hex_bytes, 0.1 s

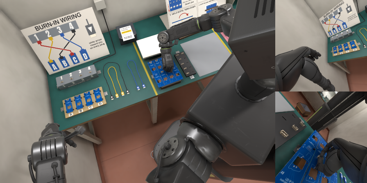R 101 912 548, -14 98 -15, 30 -10 -95, 0, tips 14 32 90, 16 46 91, 6 37 55, -8 35 49, -18 34 44. L -306 581 105, 0 100 0, 76 0 -65, 81, tips 13 10 103, 18 -89 104, 3 -90 105, -11 -90 102, -24 -88 86. Base. Camera 1738, -8 91 41, 100 9 0

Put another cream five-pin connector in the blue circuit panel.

8087FB802800800800FFF80F8047FD800800800800800800800800800800800800800800800800800800000800800800800800800800800800800800800800800800800800800
